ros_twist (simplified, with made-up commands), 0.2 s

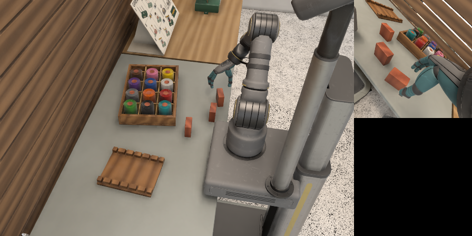R 177 -326 883, -4 16 -99, 97 25 0, 61, tips 12 3 105, 17 76 105, 3 76 106. Base. Camera 135 865 1878, 13 -69 -71, -98 -19 0

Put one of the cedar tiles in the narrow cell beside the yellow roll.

twist: {linear: {x: 0.001, y: 0.000, z: -0.066}, angular: {x: 0.00, y: 0.00, z: 0.00}}
gripper: {position: 0.041}
thumb: {thumb_x: 0.000, thumb_y: 0.023, thumb_z: 0.000}
index: {index_x: 0.000, index_y: -0.023, index_z: 0.000}
middle: {middle_x: 0.000, middle_y: -0.031, middle_z: 0.000}
cmd_vel: {linear: {x: 0.000, y: 0.000}, angular: {z: 0.00}}
